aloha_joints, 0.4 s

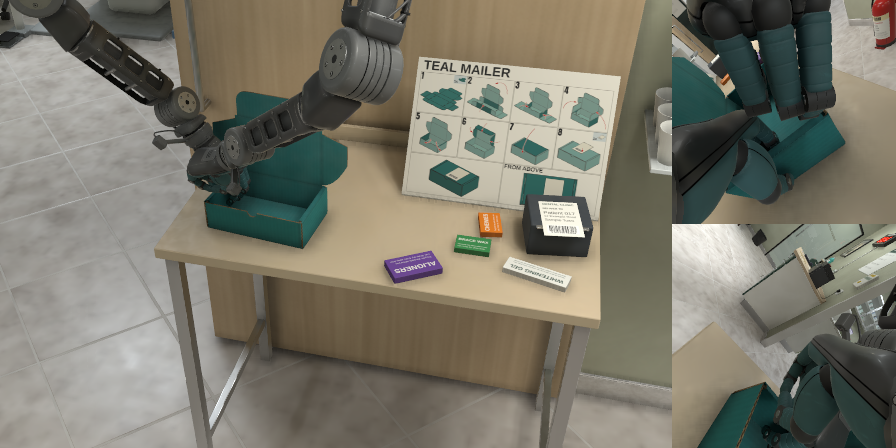R joints -37 3 -52 74 -24 -4 -43, 0 141 885, 40 14 -91, -8 99 12, 0, tips 17 40 106, 20 51 108, 6 43 69, -10 42 61. L joints -28 35 -45 86 53 -20 -82, 60 153 825, 6 7 -100, -4 100 7, 4, tips 15 -40 122, 20 -59 124, 4 -59 123, -12 -60 121. Torso joints 688. Base. Camera -1166 -656 1807, 74 33 -59, 40 -92 -1
[-0.493, 0.606, -0.780, 1.509, 0.933, -0.355, -1.427, 0.04, 0.015, -0.040, 0.122, 0.020, -0.059, 0.124, 0.004, -0.059, 0.123, -0.012, -0.060, 0.121, -0.638, 0.053, -0.899, 1.297, -0.411, -0.063, -0.751, 0.00, 0.017, 0.040, 0.106, 0.020, 0.051, 0.108, 0.006, 0.043, 0.069, -0.010, 0.042, 0.061, 0.688, 0.000, 0.000, 0.000]

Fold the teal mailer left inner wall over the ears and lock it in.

[-0.505, 0.579, -0.754, 1.509, 0.868, -0.378, -1.395, 0.09, 0.015, -0.039, 0.121, 0.022, -0.061, 0.124, 0.004, -0.061, 0.123, -0.012, -0.061, 0.121, -0.639, 0.052, -0.899, 1.296, -0.412, -0.063, -0.751, 0.00, 0.017, 0.041, 0.105, 0.020, 0.050, 0.107, 0.006, 0.043, 0.069, -0.010, 0.042, 0.061, 0.688, 0.000, 0.000, 0.000]
